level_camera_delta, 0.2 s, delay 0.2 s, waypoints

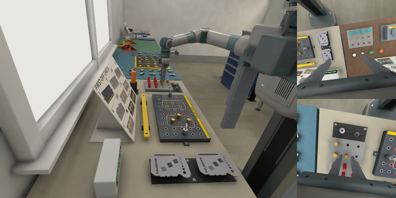R 132 437 1093, 1 100 0, 7 0 -100, 35. L 165 171 163, 0 100 0, 7 0 -100, 128. Base. Camera 485, 3 49 87, 100 -6 0

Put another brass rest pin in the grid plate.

R500528502500500500500 L500500499 B499500500
